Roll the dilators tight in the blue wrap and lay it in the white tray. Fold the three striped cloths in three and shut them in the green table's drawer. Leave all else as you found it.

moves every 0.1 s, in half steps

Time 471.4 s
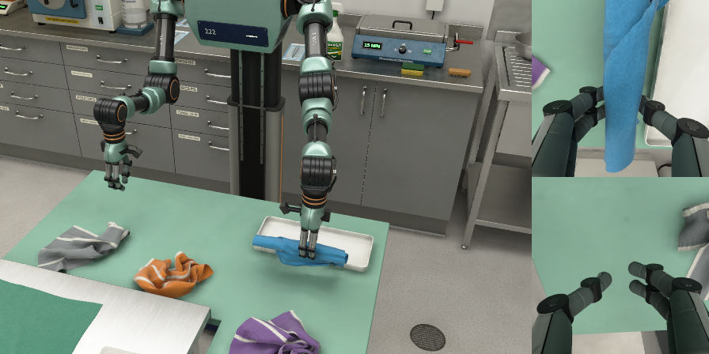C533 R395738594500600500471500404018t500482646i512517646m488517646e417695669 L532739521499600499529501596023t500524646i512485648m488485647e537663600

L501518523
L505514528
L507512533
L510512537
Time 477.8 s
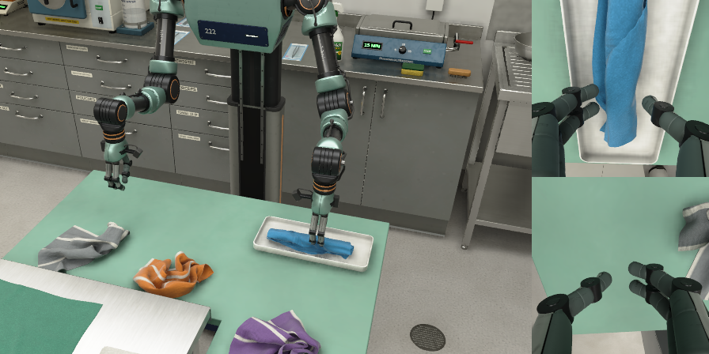C533 R395738594500600500471500404018t500482646i512517646m488517646e417695669 L541748550500600500529500596048t500533645i512468647m488468647e554690629

L499462503
L501470502
L501482502
L501490502
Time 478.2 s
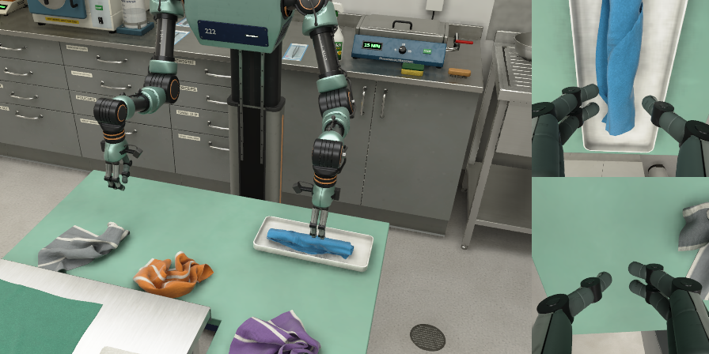C533 R395738594500600500471500404018t500482646i512517646m488517646e417695669 L541743550500600500529500596048t500533645i512468647m488468646e555689629

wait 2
L499498503
Lt500504500i500495500m500495500
L498498501t500513500i500487500m500487500
L497500499t500520500i500479500m500479500
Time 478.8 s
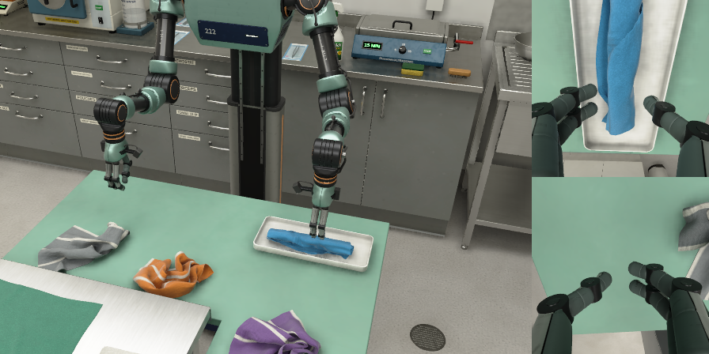C533 R395738594500600500471500404018t500482646i512517646m488517646e417695669 L541742550500600500529500596057t500537646i512464647m488464646e555689628

L497500497t500524500i500476500m500476500
L497500497
L497500497
L497502499
